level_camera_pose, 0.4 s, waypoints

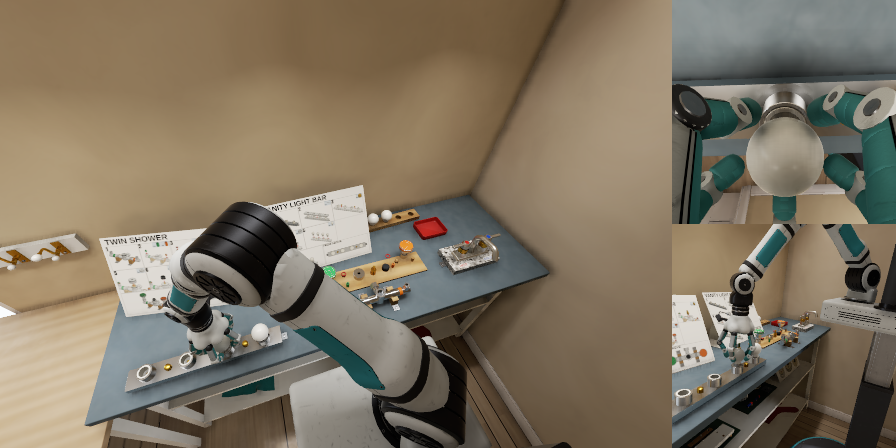R -348 812 281, 0 100 0, 79 0 -62, 59, tips 0 -37 146, 36 -11 146, 22 30 147, -22 31 146, -36 -12 147. Base. Camera 910, 0 72 69, 100 0 0
R413703320500600500579500438059t500500500i500500500m500500500r500500500l500500500 B500500500

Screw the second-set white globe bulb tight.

R414703320500600500579500439059
